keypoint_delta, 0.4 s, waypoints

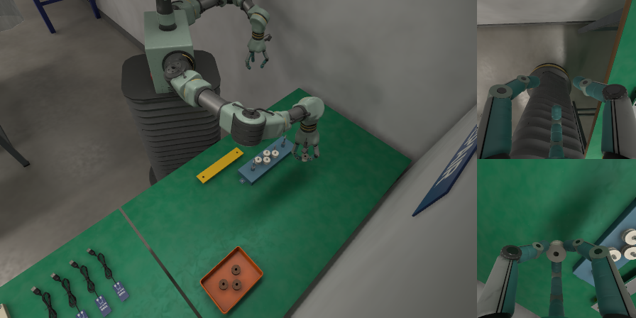R 314 860 643, 15 98 -16, -67 22 71, 26, tips 0 -21 146, 18 10 146, -19 11 146. L 125 837 1235, 0 100 0, 95 0 -31, 61, tips 0 38 146, 33 -19 146, -33 -19 147. Base. Camera 1787, 4 81 59, 100 -4 0

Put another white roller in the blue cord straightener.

R407510597489504512508498491t500511496i485492493m515491493 L500500500504500498495500501t500501500i501500500m500499500 B500500500
